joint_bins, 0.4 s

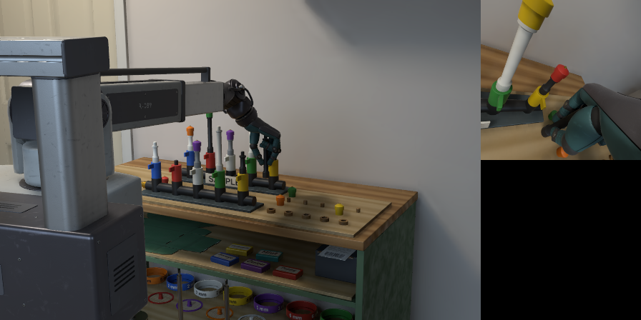R joints 7 86 184 -28 -60 51, 789 -162 962, 0 -1 -100, 64 -77 0, 6, tips 15 37 122, 23 58 122, 6 57 123, -8 28 65, -17 31 57. Torso joints 711. Base. Camera -927 -699 1384, 92 33 -23, 33 -94 -1

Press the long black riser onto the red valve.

102 137 123 121 107 149 0 128 133 126 128 126 127 128 126 127 128 129 128 128 128 128 128 128 128 128
